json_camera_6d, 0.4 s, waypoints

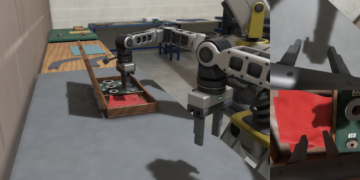R -42 -12 1202, 3 94 33, -40 -30 87, 34. L 181 113 648, 2 94 33, -78 22 -58, 58. Base. Camera 470, -2 -94 -34
{"right": {"position": [-0.042, -0.012, 1.202], "rotation": [-0.915, 0.157, -0.371, -0.402, -0.297, 0.866], "gripper": 0.034}, "left": {"position": [0.181, 0.113, 0.648], "rotation": [0.621, 0.246, -0.744, -0.784, 0.223, -0.580], "gripper": 0.058}, "base": [0.000, 0.000, 0.000]}

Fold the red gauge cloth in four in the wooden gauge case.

{"right": {"position": [-0.020, -0.004, 1.170], "rotation": [-0.629, 0.276, -0.726, -0.777, -0.194, 0.599], "gripper": 0.034}, "left": {"position": [0.181, 0.113, 0.648], "rotation": [0.621, 0.246, -0.744, -0.784, 0.223, -0.580], "gripper": 0.058}, "base": [0.000, 0.000, 0.000]}
